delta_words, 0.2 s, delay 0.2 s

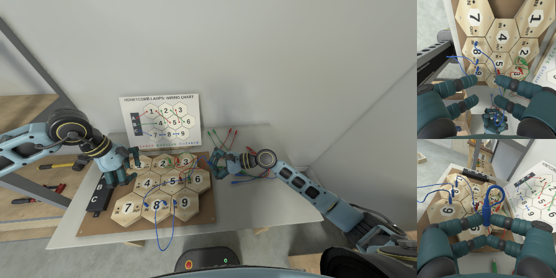R 4 497 303, -90 42 14, -1 -34 94, 6, tips 18 -11 108, 19 12 109, -19 6 107, -19 -6 107. L -249 421 227, 22 97 2, -9 0 100, 24, tips 19 20 109, 19 -20 109, -19 -20 109, -19 20 109. Base. Head -5 48. Camera 672, 0 74 67, 100 0 0

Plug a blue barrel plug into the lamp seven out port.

R left 14 up 8 away 20 tipnear 2 cw 2 tipleft 7 close 6t500503498i500494496m500496497r500504497 L right 0 tipaway 0 close 1t500501500i500501500m500500500r500500500 B500500500
